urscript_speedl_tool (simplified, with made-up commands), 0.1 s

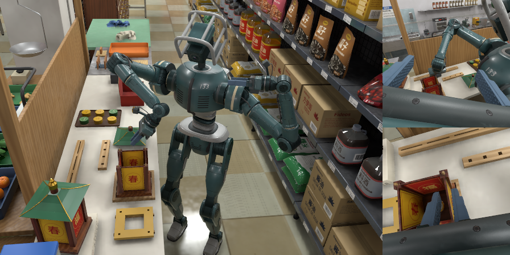R -235 925 1279, -62 78 -8, -12 0 99, 20. L 195 606 1289, -97 7 21, 23 32 92, 110. Base. Camera 1154, 2 55 84, 100 -4 0

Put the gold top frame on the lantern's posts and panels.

right: speedl(in_tool([0.000, 0.000, 0.000, 0.00, 0.00, 0.00]), a=5)
right: rq_move(208)
left: speedl(in_tool([0.000, 0.000, 0.000, 0.00, 0.00, 0.00]), a=5)
left: rq_move(0)
set_base([-0.006, 0.072, -0.16])
